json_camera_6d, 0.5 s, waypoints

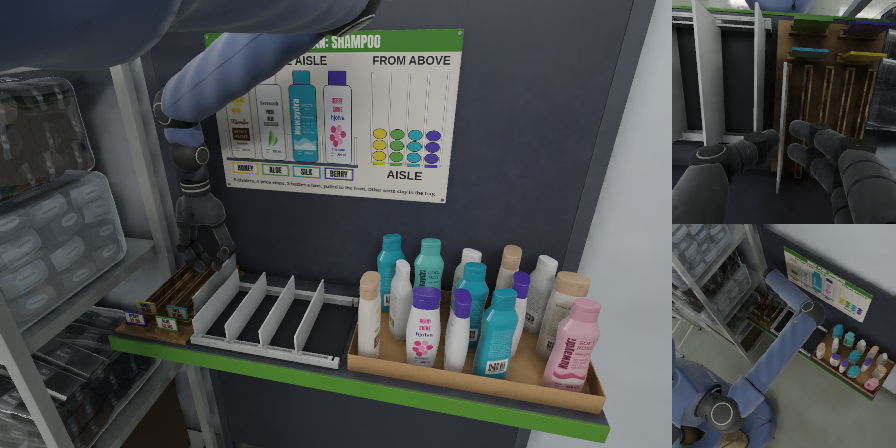R -298 90 958, 3 90 44, -97 -9 23, 10, tips 0 -17 176, 15 16 178, -15 15 178. Base. Camera 605, -2 -89 -45
{"arm": {"position": [-0.298, 0.090, 0.958], "rotation": [-0.245, 0.432, -0.868, -0.969, -0.086, 0.231], "gripper": 0.010, "thumb": [0.000, -0.017, 0.176], "index": [0.015, 0.016, 0.178], "middle": [-0.015, 0.015, 0.178]}, "base": [0.000, 0.000, 0.000]}

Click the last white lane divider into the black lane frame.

{"arm": {"position": [-0.293, 0.121, 0.976], "rotation": [-0.245, 0.437, -0.866, -0.969, -0.092, 0.228], "gripper": 0.010, "thumb": [0.000, -0.016, 0.176], "index": [0.015, 0.015, 0.178], "middle": [-0.015, 0.015, 0.178]}, "base": [0.000, 0.000, 0.000]}
